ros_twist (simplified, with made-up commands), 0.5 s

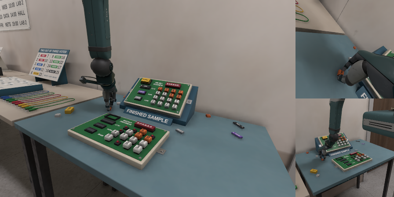R 540 256 16, 0 3 -100, 91 41 1, 6, tips 15 32 124, 15 62 125, 6 43 73. Base. Camera 63 -249 272, 82 50 -29, 53 -85 5

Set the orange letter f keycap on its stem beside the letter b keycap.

twist: {linear: {x: 0.000, y: 0.003, z: 0.003}, angular: {x: -0.28, y: -0.16, z: 0.46}}
gripper: {position: 0.013}
thumb: {thumb_x: -0.001, thumb_y: -0.014, thumb_z: 0.001}
index: {index_x: 0.000, index_y: 0.013, index_z: 0.001}
middle: {middle_x: 0.000, middle_y: 0.000, middle_z: 0.000}
cmd_vel: {linear: {x: 0.000, y: 0.000}, angular: {z: 0.000}}
